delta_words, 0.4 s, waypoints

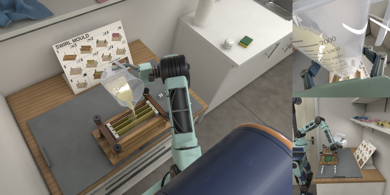R -87 820 672, -97 13 -21, -18 -95 24, 128. Base. Camera 1052, 6 82 57, 100 -8 0

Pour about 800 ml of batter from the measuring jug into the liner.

R left 4 down 17 away 5 tipnear 5 tipright 4 close 8 B500500500
